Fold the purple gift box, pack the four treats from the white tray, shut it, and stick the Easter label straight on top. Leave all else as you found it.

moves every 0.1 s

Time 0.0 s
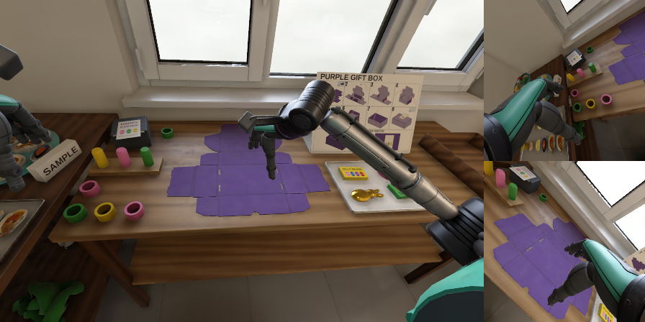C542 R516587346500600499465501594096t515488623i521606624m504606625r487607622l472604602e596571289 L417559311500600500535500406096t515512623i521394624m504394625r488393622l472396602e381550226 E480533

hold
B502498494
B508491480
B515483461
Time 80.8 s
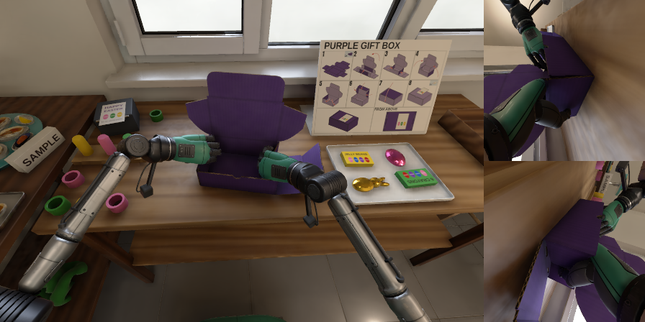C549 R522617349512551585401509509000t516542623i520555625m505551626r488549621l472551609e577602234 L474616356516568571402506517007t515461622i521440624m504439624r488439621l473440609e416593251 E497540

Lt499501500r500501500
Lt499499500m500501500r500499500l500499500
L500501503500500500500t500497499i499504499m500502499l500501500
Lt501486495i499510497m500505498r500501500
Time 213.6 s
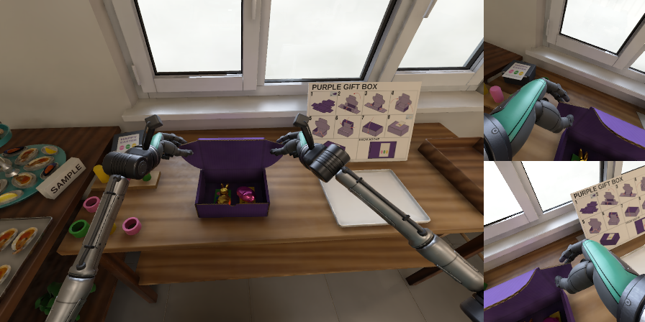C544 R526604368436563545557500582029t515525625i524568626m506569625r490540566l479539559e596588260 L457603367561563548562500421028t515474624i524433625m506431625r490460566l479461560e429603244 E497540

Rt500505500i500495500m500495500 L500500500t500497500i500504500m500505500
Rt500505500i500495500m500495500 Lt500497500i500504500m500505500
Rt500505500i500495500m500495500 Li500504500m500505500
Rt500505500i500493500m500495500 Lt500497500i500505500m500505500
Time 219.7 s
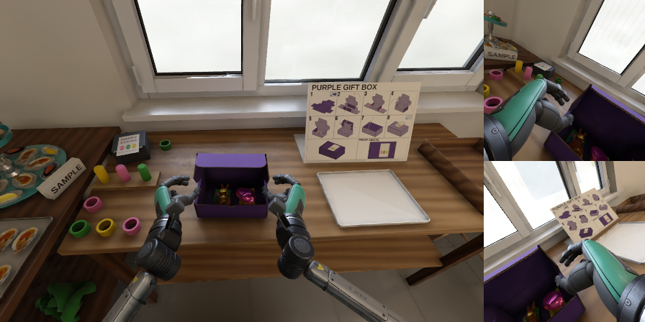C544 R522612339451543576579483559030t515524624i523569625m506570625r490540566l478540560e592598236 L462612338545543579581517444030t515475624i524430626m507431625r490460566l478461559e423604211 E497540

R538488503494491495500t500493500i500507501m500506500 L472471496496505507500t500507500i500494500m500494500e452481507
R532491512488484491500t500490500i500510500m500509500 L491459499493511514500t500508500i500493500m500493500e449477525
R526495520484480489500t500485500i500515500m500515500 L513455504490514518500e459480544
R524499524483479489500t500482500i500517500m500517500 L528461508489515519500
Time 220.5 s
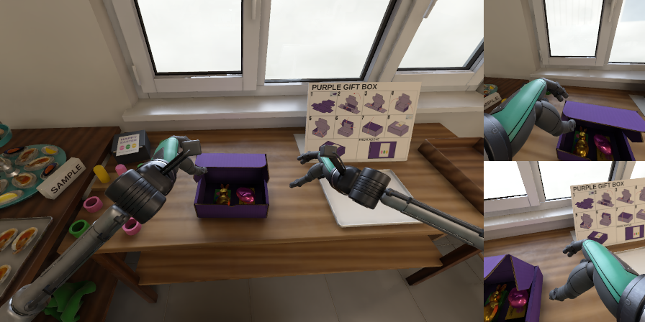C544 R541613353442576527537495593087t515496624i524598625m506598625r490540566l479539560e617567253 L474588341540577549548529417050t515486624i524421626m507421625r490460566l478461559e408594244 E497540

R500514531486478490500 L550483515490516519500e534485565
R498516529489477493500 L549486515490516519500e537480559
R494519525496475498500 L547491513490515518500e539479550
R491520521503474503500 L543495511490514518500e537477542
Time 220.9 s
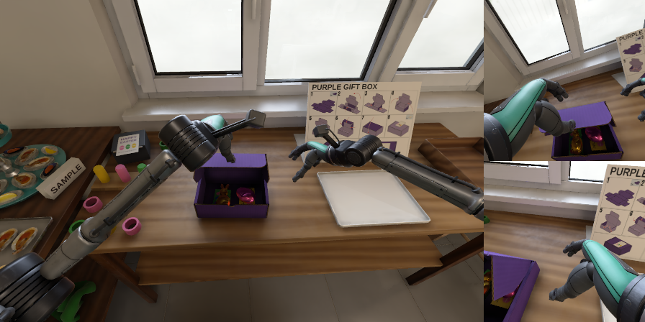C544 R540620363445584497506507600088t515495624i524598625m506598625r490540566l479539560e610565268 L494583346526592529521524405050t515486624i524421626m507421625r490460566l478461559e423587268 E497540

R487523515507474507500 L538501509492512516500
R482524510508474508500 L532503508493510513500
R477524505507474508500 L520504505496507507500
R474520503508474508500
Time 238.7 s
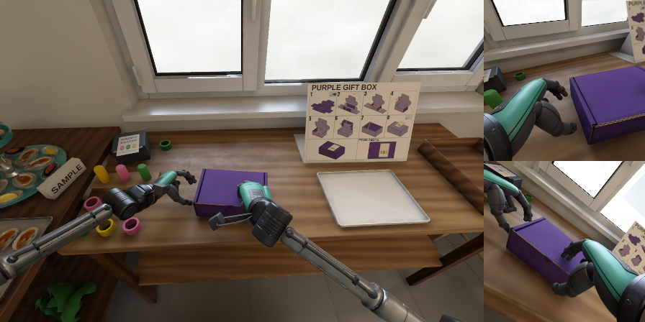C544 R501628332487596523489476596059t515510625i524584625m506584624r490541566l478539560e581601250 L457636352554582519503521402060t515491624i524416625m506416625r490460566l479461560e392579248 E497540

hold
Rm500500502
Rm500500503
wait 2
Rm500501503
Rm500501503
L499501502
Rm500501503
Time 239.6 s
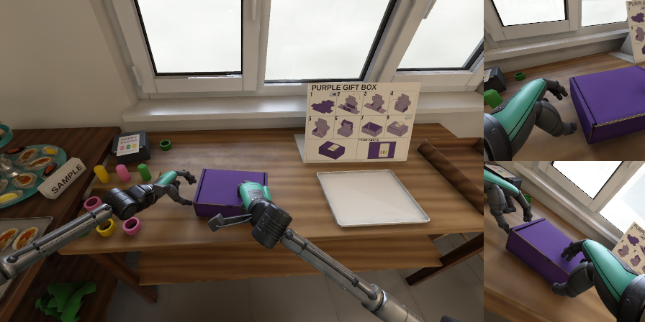C544 R501628332487596524490474596059t515509625i524584625m506584625r490541566l478539560e581601250 L457636352555582519503521402060t515491624i524416625m506416625r490460566l479461560e392579249 E497540

Rm500502503
L500501502
hold
Rm501502503
R501502500 L500493501501498502500t500495500i500506500m500505500
R501487500e502497509 L500481501503495506500t500489500i500512500m500511500e501508489
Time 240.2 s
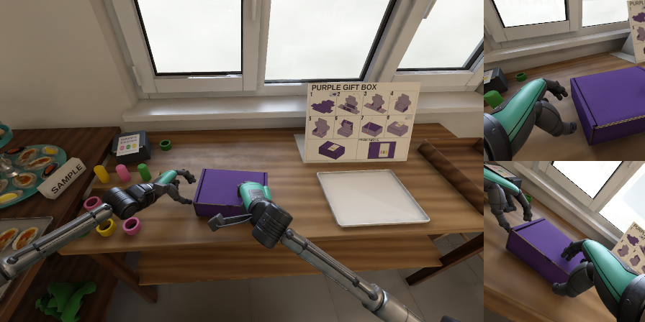C544 R501627331487596523489476596060t515509625i524584625m507585627r490541566l478539560e581601249 L457634352553582521505522402055t515489625i524419625m506418625r490460566l479461560e392579248 E497540

R503478501497496499500t500505500i500494500m500494500 L499466501504493510500t500488500i500512500m500512500
R507477502498489498500t500510500i500488500m500487498 L496452502505491512500t500489500i500512500m500512500
R513483501498484496500t500511500i500488500m499485498 L495445503506491512500t500490500i500504500m500505500
R517485502499482495500t500511500i500495500m500493499 L495444505506491511500t500497500i500504500m500505500
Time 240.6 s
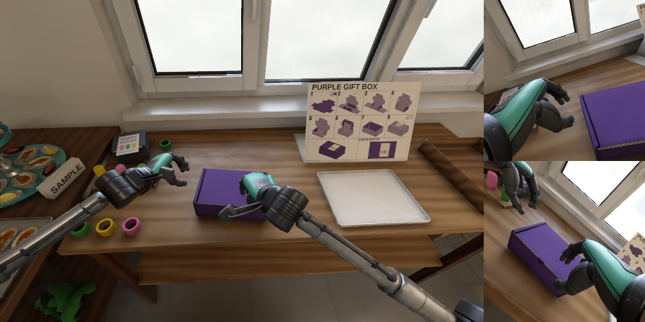C544 R504619331488598519474479594038t515519625i524572625m506572626r490541566l478539560e586597254 L455615353536588532512530405029t515475625i524431625m506431625r490460566l479461560e392581244 E497540

R518485505499481495500t500504499i500496500m500495499 L489449510505491511500t500496500m500503500
R518486507499481495500t500503499i500497500 L478458515505491511500t500498499i499502500l500500499
R517486509499481495500t500502499i500498500m500497499 L466471520505492512500t501489497i499506499m500505498r500499498l500500498
R517487511499482495500t501510498i499496499m500494498r500500498l501500498 L456484522505492512500t500497499i500501500m500501500r500499500l500501500e494489506
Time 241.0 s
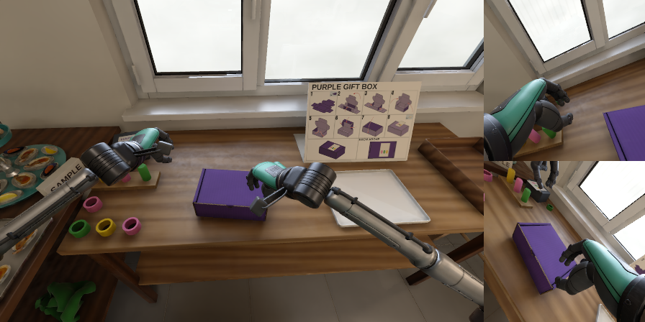C544 R512614334491598515448482584030t515524624i524570625m506569625r490541566l478539560e597588258 L444600360517589542518539410019t516469623i523436625m506435624r490460565l479461559e392578247 E497540

R517488513499482495500t500499500i499500500m499500500r500499500l501500500 L452494522505491511500t500492498i500503499m500504499r500500499l500500499e494491503
R517490514499482495500t501506499i499496499m500497499r500500499l500500499 L451500521505491511500t499505502i500498501m500498502r500500502l500500501
R516491516499481495500t500496501i500501500m500503501r500500501l500500501 L451503521505491511500m500498501
R515491517499481495500t500498501i501501501 L451502522505491512500i500498501r500500501
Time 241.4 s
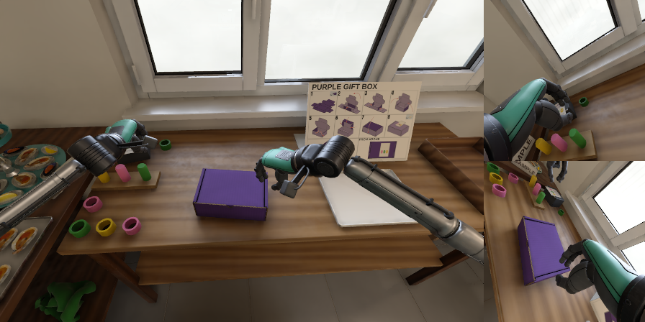C544 R519610340495599513427488567025t516527623i523568625m506567624r490540565l479539559e603579264 L423599369498587549522548415022t515471624i523434625m506434626r490460566l478461559e390575248 E497540

R514492518499481495500i501502501 L452504522505491511500
R514492518499482495500 L452506522505491511500
R513493517499482495500 L456512519505491511500
R512493515499482495500 L464518516506491512500e512509507
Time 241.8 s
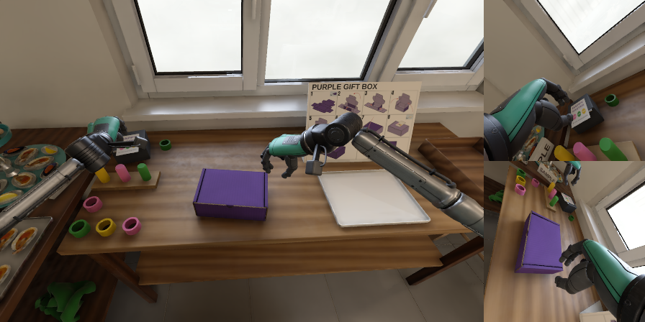C544 R524607347499599511412494547030t515524624i524569626m506569625r490540566l479539560e603573270 L404602377478582553524557421024t515473625i523434626m506433626r490460566l478461560e392577251 E497540

R510495512499481495500 L475524511505492511500
R508495510499481495500 L487526507505493510500
R505497507500485496500 L495522503503494507500
L499512500
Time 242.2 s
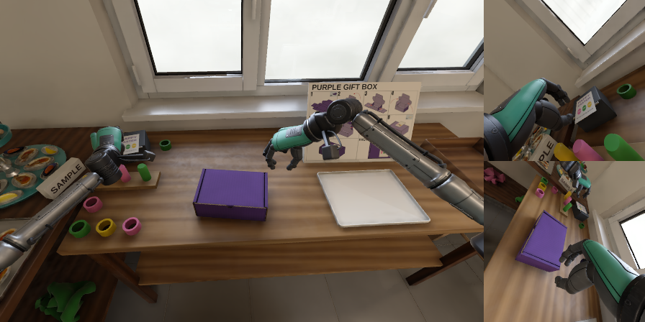C544 R527606351503599510403500525030t515524624i524569625m506569625r490540566l479539560e599571276 L398612380464576554524564427024t515473625i524434626m506433626r490460566l478461560e399582253 E497540

L500502500501499501500
R500499499500500500500 L500499499
hold
hold
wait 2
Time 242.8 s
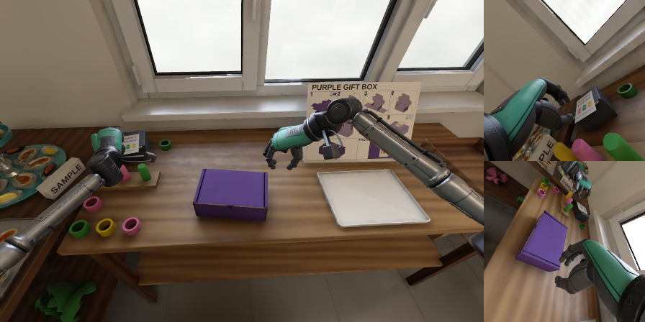C544 R527606351503599510403500525030t515524624i524569625m506569625r490540566l479539560e599570277 L398612380463575555524564427024t515473625i524434626m506433626r490460566l478461560e399583253 E497540

R500500500 L500499499
hold
hold
hold
L499508503
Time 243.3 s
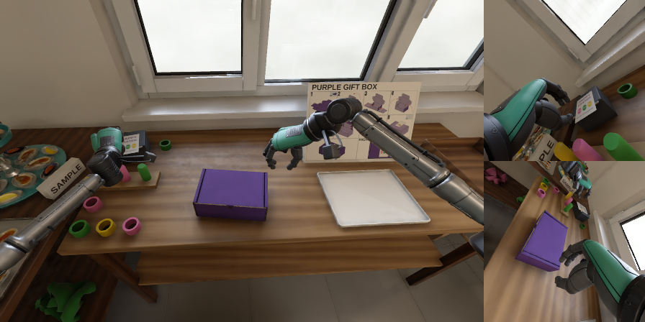C544 R527606351503599510403500525030t515524624i524569625m506569625r490540566l479539560e599570277 L398612380463575555524564427024t515473625i523434626m506433626r490460566l478461560e399583253 E497540

L497517507
L496523511
L494523513
L494522516
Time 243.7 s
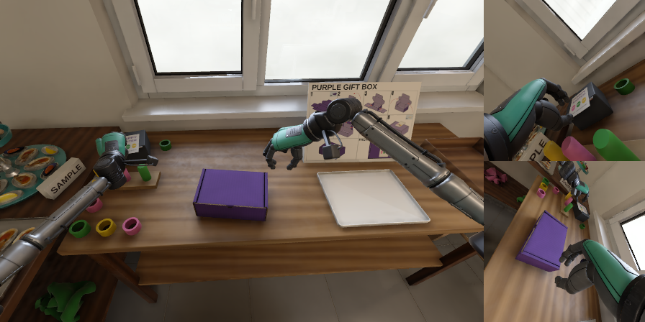C544 R527606351503599510403500525030t515524624i524569625m506569625r490540566l479539560e599570277 L396620384463575554524564427024t515473625i524434626m506433626r490460566l478461560e404585256 E497540

L493519518500499500500t500496500i500503500m500503500
L494512517t501494499i500502499m500502499
L496507514t501485496i499507498m500506498r500500498l501500498
L498502508t500497499i500502499m500502499r499500500l501500500
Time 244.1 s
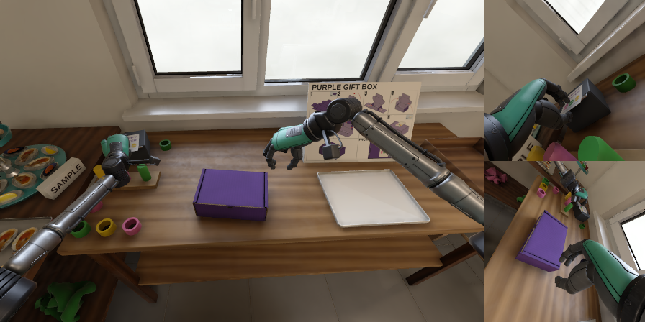C544 R527606351503599510403500525030t515524624i524569625m506569625r490540566l479539560e599570277 L393626390463576554525564427015t515466624i523437625m506436625r490460566l478461559e411584264 E497540

Lt501491497i500504499m500505498r500500498l500500499
Lt501488496i499506499m500507498r500500497l500500497
Lt500504501i500498501m500500501r500500501l500500501
Lt499505503i501498502m500501502
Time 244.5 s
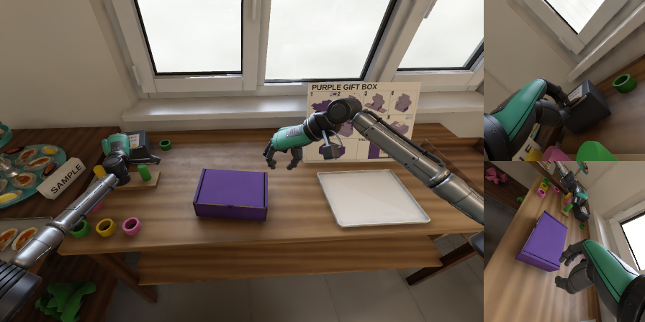C544 R527606351503599510403500525030t515524624i524569625m506569625r490540566l479539560e599570277 L393626391463575554525564427001t516457621i523441624m506442623r490460563l479461557e411584265 E497540

Lt499508503i501497501m500497502
Lt500494498i500504499m500503499r500500499l500500499
Lt502481493i498509497m499508496r500500497l501500497
Lt502476489i498512495m499511494
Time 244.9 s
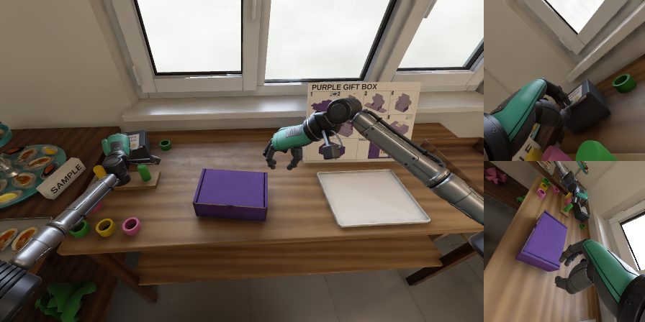C544 R527606351503599510403500525030t515524624i524569625m506569625r490540566l479539560e599570277 L393626391463575554525564427001t516458622i523442624m506443624r490460565l479461558e411584264 E497540

Lt502482492r500500497l501499497
Li498512496m500511495r500500497
Ll500500498
Lr500500497l500500498
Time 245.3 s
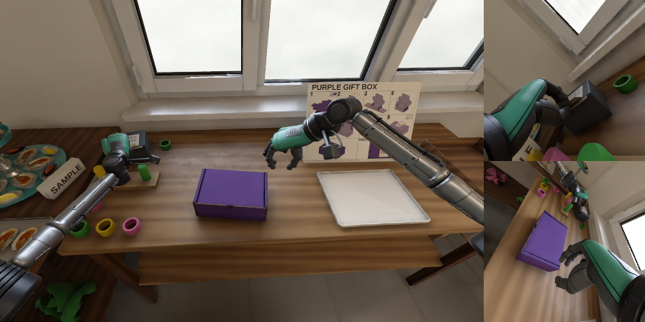C544 R527606351503599510403500525030t515524624i524569625m506569625r490540566l479539560e599570277 L393625391463575554525564428000t516455621i523443624m507443623r490460561l479460555e411584265 E497540

L500502499l500500498
Lr500499497l500499498
Ll500499498
Lr500499498l500499498
R493502509 L501500497501500500500
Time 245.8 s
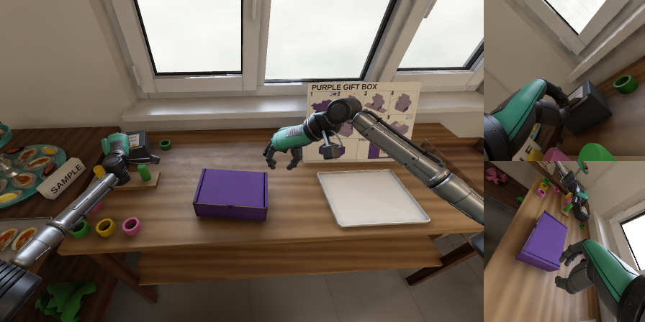C544 R527606351503599510403500525030t515524624i524569625m506569625r490540566l479539560e599570277 L393625391463575555525565428000t516455621i522443624m507443624r490459558l478459552e411584265 E497540

R481507524 L502497494503500501500
R477508527 L502493492505500501500t501484492i499512495m498512494r500499499l500499499
R485504516 L502492491505500502500
L503487490506500502500e490502488
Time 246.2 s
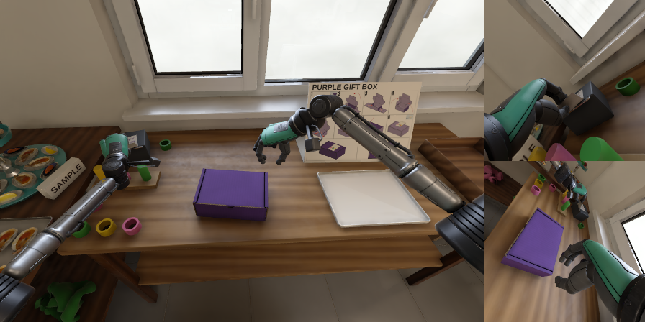C544 R520608359503599510403500525030t515524624i524569625m506569625r490540566l479539560e590571283 L394623389462571559523569431000t516454621i523444624m506445623r490458556l478458551e410586261 E497540

L506481486506500502500t502485493m500510495r499498499
L507476483506500502500
L506476482506500502500
L506472485505501502500
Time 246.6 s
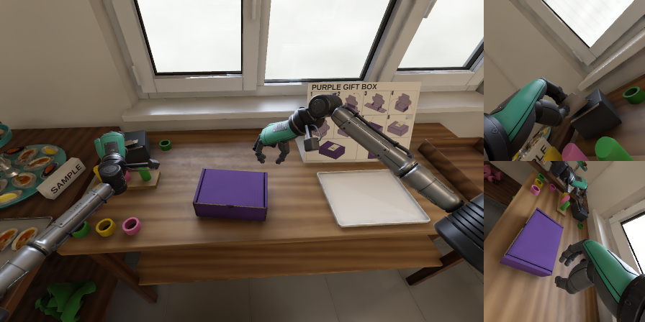C544 R520608359503599510403500525030t515524624i524569625m506569625r490540566l479539560e590571283 L396614383459565564521575437000t516454621i524444624m507445623r490457556l478458551e404587254 E497540

L508466490504503501500
R500500500 L518463492504505500500
L532468489504505500500e491497492
L545479485504505500500e497502492
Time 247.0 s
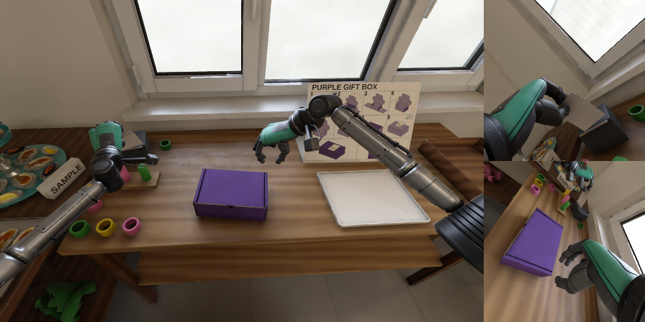C544 R520608359503599510403500525030t515524624i524569625m506569625r490540566l479539560e590571283 L403600379463561570517579441000t516454621i524444624m507445623r490457556l478458551e399585249 E497540

L551490482504505501500
L553497482504505501500
L554501481503506500500
L554500482503506500500e513512496
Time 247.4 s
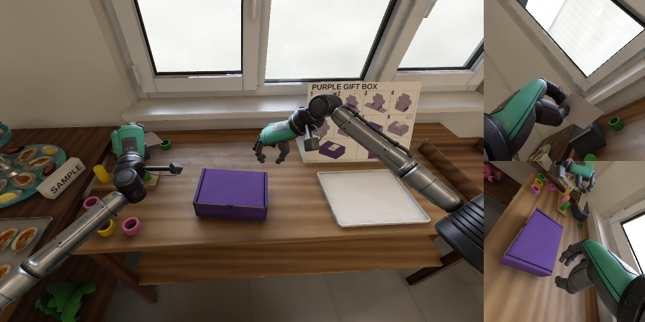C544 R520608359503599510403500525030t515524624i524569625m506569625r490540566l479539560e590571283 L425598372467557576512582444000t516454621i524444624m507445623r490457556l478458551e402589246 E497540

L554500481504505500500e514511497
L554500481504505500500
L554501481504506500500
L554500482504506501500
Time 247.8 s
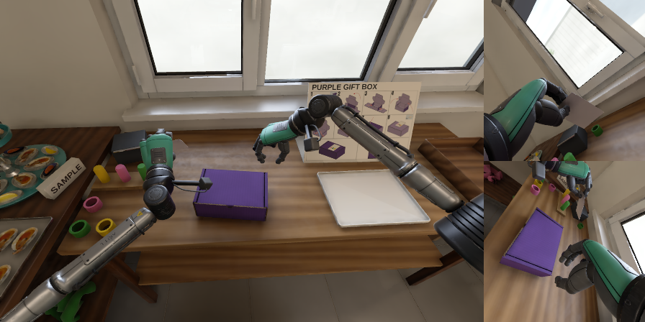C544 R520608359503599510403500525030t515524624i524569625m506569625r490540566l479539560e590571283 L447598364473552581508585448000t516454621i524444624m507445623r490457556l478458551e409594245 E497540

L553500482503505501500e520511501
L554500481503505500500e521510502
L553501481504505500500
L553504481504506500500
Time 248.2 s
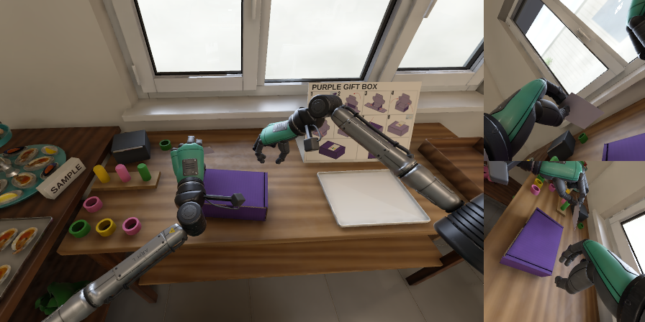C544 R520608359503599510403500525030t515524624i524569625m506569625r490540566l479539560e590571283 L469598357479548585504587451000t516454621i524444624m507445623r490457556l478458551e418599245 E497540

L553507481504506501500
L550509482504506501500t501485494i498512495
L544512483503505500500
L536512486503505500500e515503502
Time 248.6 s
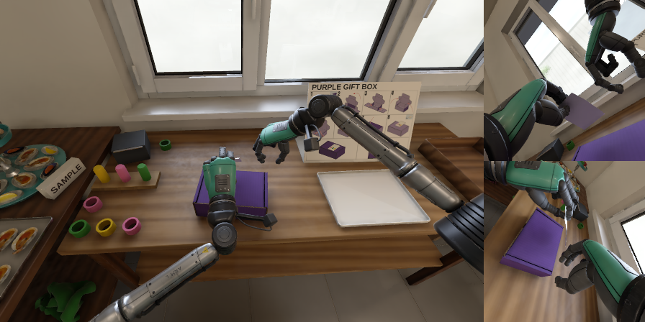C544 R520608359503599510403500525030t515524624i524569625m506569625r490540566l479539560e590571283 L489601350485543589499590456000t516454621i524444624m507445624r490457556l478458551e428602245 E497540

R500500500 L529512488503506500500
L520508492503505500500
hold
L502501499
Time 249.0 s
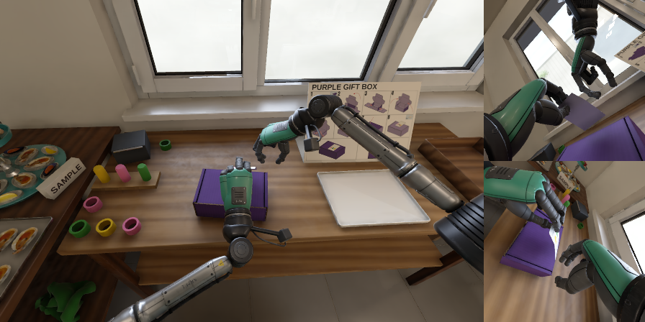C544 R520608359503599510403500525030t515524624i524569625m506569625r490540566l479539560e590571283 L498605347490540591497591459000t516454621i524444624m507445624r490457556l478458551e431603245 E497540

hold
hold
hold
L498508497500498500500
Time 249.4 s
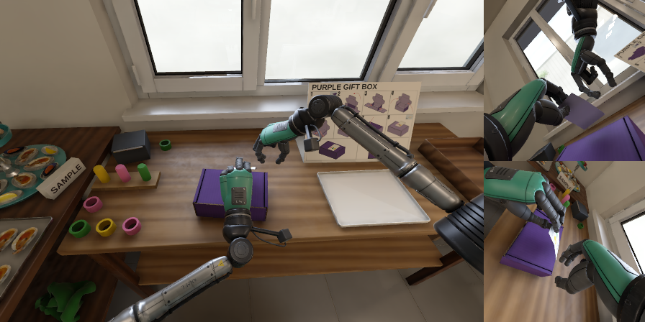C544 R520608359503599510403500525030t515524624i524569625m506569625r490540566l479539560e590571283 L498605347490540591497591459000t516454621i524444624m507445624r490457556l478458551e431603245 E497540

L497517495500496500500
L497522493500495500500
L497520493500495500500
L498513495
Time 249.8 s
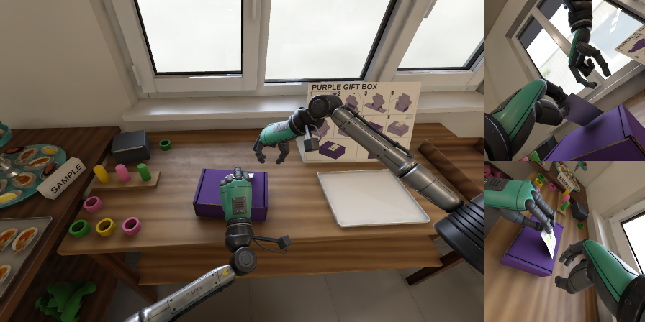C544 R520608359503599510403500525030t515524624i524569625m506569625r490540566l479539560e590571283 L497612344485540590499591459000t516454621i524444624m507445624r490457556l478458551e433604244 E497540

hold
L500500500m499511494
hold
hold
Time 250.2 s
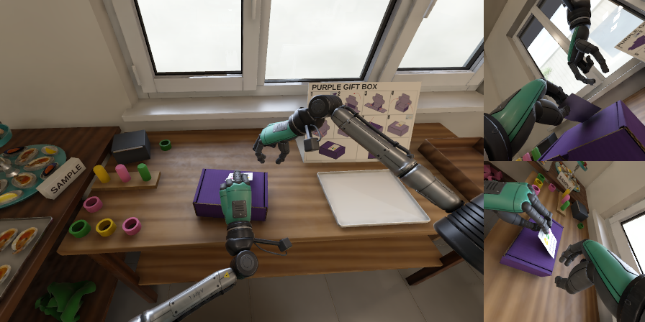C544 R520608359503599510403500525030t515524624i524569625m506569625r490540566l479539560e590571283 L497614344484540590500591459000t517454621i524444624m507445624r490457556l478458551e434604243 E497540

R494502498 L500500502
R487504495 L499501503
R477508491 L499504500498501500500
R471510489 L499508496496501500500
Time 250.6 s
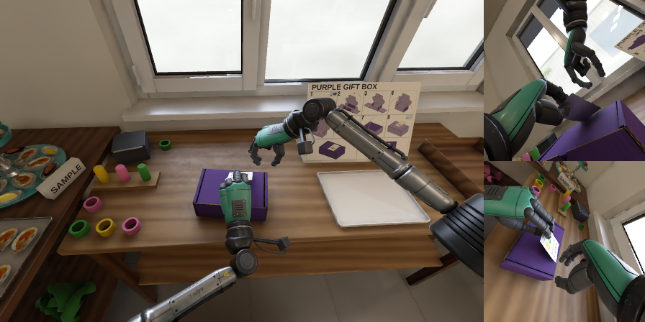C544 R516610358503599510403500525030t515524624i524569625m506569625r490540566l479539560e588572283 L496615345484541590500591458000t517454621i524444624m508445624r490457556l478458551e434604243 E497540

R468513488 L500511493495500501500
R469513488 L500512493495500500500
R469515489 L500510495495500500500
R470515490e486506503 L500508497494500500500
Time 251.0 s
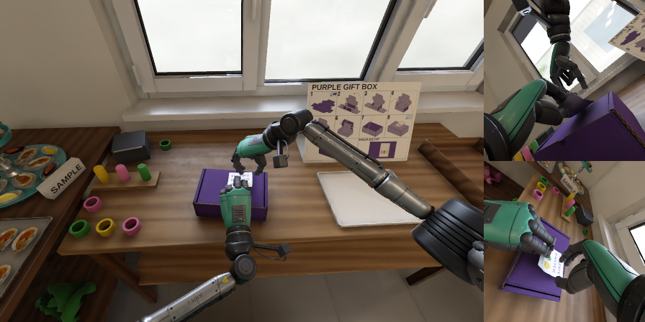C544 R503615353503599510403500525030t515524624i524569625m506569625r490540566l479539560e582576284 L496619342484547587499588452000t517454621i524444624m508445624r490457556l478458551e433605241 E497540

R477514493 L500507499494500500500
R485509496 L500506499494500500500
R493505498 L500504499
hold
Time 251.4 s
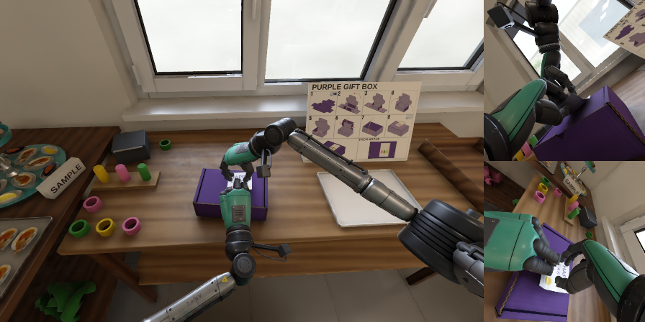C544 R496619351503599510403500525030t515524624i524569625m506569625r490540566l479539560e579577284 L496622341484553583499584446000t517454621i524444624m508445624r490457556l478458551e434605240 E497540

hold
hold
L499498501500502500500
L497497501500504500500
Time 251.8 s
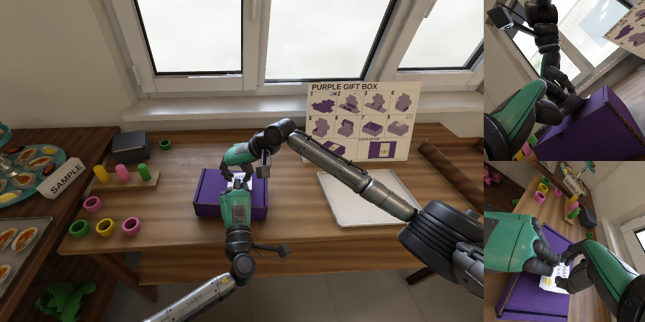C544 R496620351503599510403500525030t515524624i524569625m506569625r490540566l479539560e579577284 L496622341485554583499584446000t517454621i524444624m508445624r490457556l478458551e433605240 E497540

L496499500500505500500t502485494m498512494
L497502500499505500500
L498502500
L499500500500501500500
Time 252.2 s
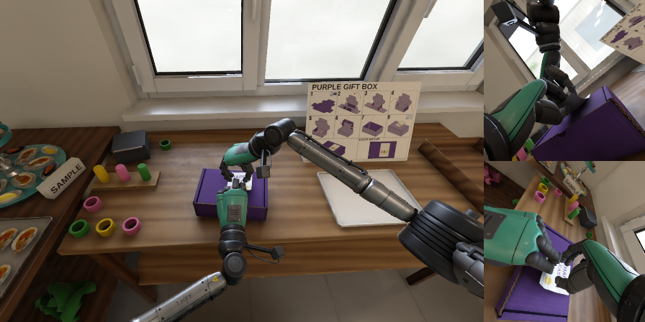C544 R496620351503599510403500525030t515524624i524569625m506569625r490540566l479539560e579577284 L495622342490554583495584445000t517454622i524444624m508445624r490457556l478458551e429604240 E497540

hold
hold
hold
R500508502500498500500
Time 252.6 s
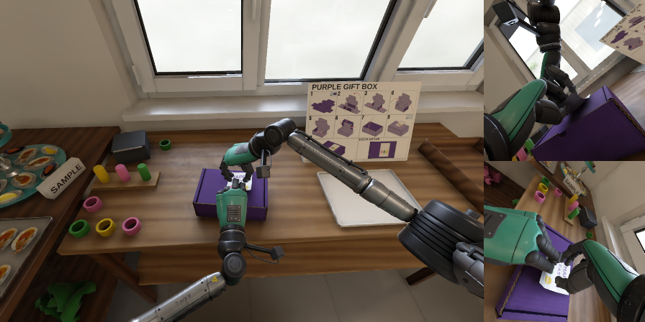C544 R496620351503599510403500525030t515524624i524569625m506569625r490540566l479539560e579577284 L495622342490554584495584446000t517454622i524444624m508445624r490457556l478458551e429604240 E497540

R501516504500497500500
R501518503
R501512502
R501510500
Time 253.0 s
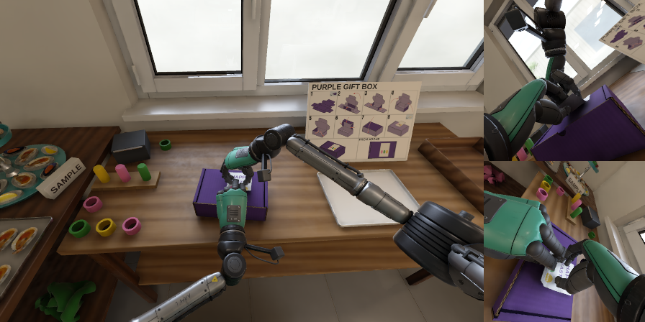C544 R496624352502599511403500522030t515524624i524568625m506569625r490540566l479539560e577578284 L495623342490554583495584445000t517455622i524445624m508445624r490457556l478458551e429604240 E497540

R501512500i500501500 Lt501488495i497508497m498509495
R501512500 Lt500495498i499502499m499503498
Lt500499499i500499500m500499500
Rt499501500 Lt500499499i501497500m501498500
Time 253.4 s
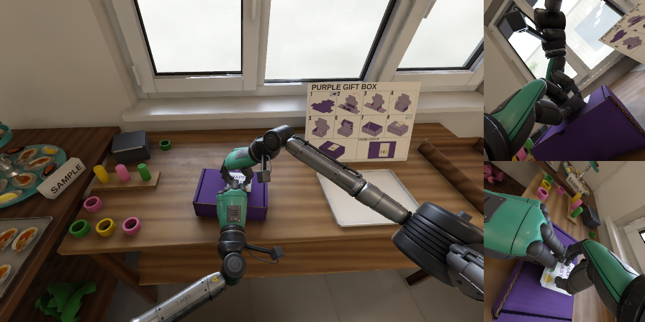C544 R496625352502599511403500522030t515523624i524568625m506569625r490540566l479539560e577579285 L495623342490554583495584445000t518459624i523446624m507446624r490457556l478458551e429604240 E497540

Rt499502500i500502501 Lt499498498i501496500m501497500
Lt499498498i501496500m501496500
Rt500504500i500501501m500499500 Lt499499498i501496500m500496500
Rt500508499i500498500m500497499r500500498l500500498 Lt499498498i500499500
